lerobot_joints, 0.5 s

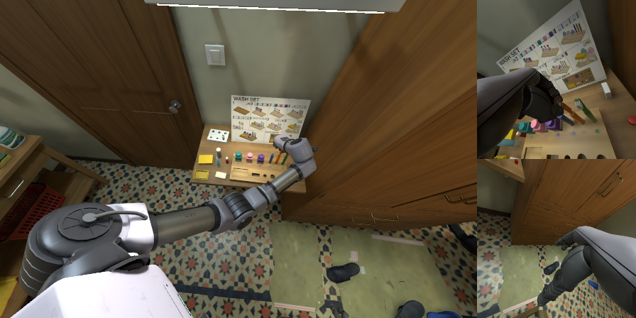R joints -41 21 129 5 -50 17, 270 -330 83, 0 0 -100, 100 0 0, 96, tips 15 -12 123, 26 105 124, 5 106 125, -16 106 122, -40 102 103. L joints 41 -16 51 -50 -75 71, 675 205 189, 8 4 -100, -55 -83 -8, 3, tips 15 -39 124, 22 -61 126, 5 -52 125, -12 -43 56, -28 -41 51. Torso joints 539. Base. Head 45 60. Camera 207 47 856, 35 36 -87, 71 -70 0
{"right_j1.pos": -41.2, "right_j2.pos": 20.9, "right_j3.pos": 128.7, "right_j4.pos": 5.5, "right_j5.pos": -49.8, "right_j6.pos": 17.0, "right_grip.pos": 100, "right_thumb_x.pos": 15.0, "right_thumb_y.pos": -12.1, "right_thumb_z.pos": 123.1, "right_index_x.pos": 25.9, "right_index_y.pos": 105.5, "right_index_z.pos": 124.4, "right_middle_x.pos": 5.0, "right_middle_y.pos": 106.4, "right_middle_z.pos": 125.3, "right_ring_x.pos": -16.1, "right_ring_y.pos": 106.2, "right_ring_z.pos": 121.7, "right_little_x.pos": -39.7, "right_little_y.pos": 102.0, "right_little_z.pos": 103.2, "left_j1.pos": 40.6, "left_j2.pos": -15.9, "left_j3.pos": 51.2, "left_j4.pos": -50.1, "left_j5.pos": -74.9, "left_j6.pos": 71.3, "left_grip.pos": 3, "left_thumb_x.pos": 14.6, "left_thumb_y.pos": -38.6, "left_thumb_z.pos": 124.1, "left_index_x.pos": 21.6, "left_index_y.pos": -60.7, "left_index_z.pos": 125.8, "left_middle_x.pos": 5.0, "left_middle_y.pos": -51.5, "left_middle_z.pos": 124.9, "left_ring_x.pos": -11.8, "left_ring_y.pos": -43.1, "left_ring_z.pos": 56.0, "left_little_x.pos": -27.8, "left_little_y.pos": -40.5, "left_little_z.pos": 51.1, "t1.pos": 539.1, "forward.pos": 0.0, "left.pos": 0.0, "turn_left.pos": 0.0, "pan.pos": 45.3, "tilt.pos": 59.9}

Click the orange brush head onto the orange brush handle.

{"right_j1.pos": -41.4, "right_j2.pos": 20.9, "right_j3.pos": 128.8, "right_j4.pos": 5.4, "right_j5.pos": -49.7, "right_j6.pos": 17.1, "right_grip.pos": 100, "right_thumb_x.pos": 15.0, "right_thumb_y.pos": -12.0, "right_thumb_z.pos": 123.1, "right_index_x.pos": 25.9, "right_index_y.pos": 105.4, "right_index_z.pos": 124.4, "right_middle_x.pos": 5.0, "right_middle_y.pos": 106.3, "right_middle_z.pos": 125.3, "right_ring_x.pos": -16.1, "right_ring_y.pos": 106.2, "right_ring_z.pos": 121.8, "right_little_x.pos": -39.7, "right_little_y.pos": 102.0, "right_little_z.pos": 103.2, "left_j1.pos": 40.3, "left_j2.pos": -15.7, "left_j3.pos": 49.6, "left_j4.pos": -50.4, "left_j5.pos": -73.5, "left_j6.pos": 72.8, "left_grip.pos": 0, "left_thumb_x.pos": 18.4, "left_thumb_y.pos": -56.5, "left_thumb_z.pos": 117.1, "left_index_x.pos": 20.6, "left_index_y.pos": -44.1, "left_index_z.pos": 119.4, "left_middle_x.pos": 5.0, "left_middle_y.pos": -50.8, "left_middle_z.pos": 124.3, "left_ring_x.pos": -11.6, "left_ring_y.pos": -42.7, "left_ring_z.pos": 56.0, "left_little_x.pos": -27.6, "left_little_y.pos": -40.6, "left_little_z.pos": 51.1, "t1.pos": 539.0, "forward.pos": 0.1, "left.pos": -0.1, "turn_left.pos": 0.0, "pan.pos": 45.3, "tilt.pos": 59.9}
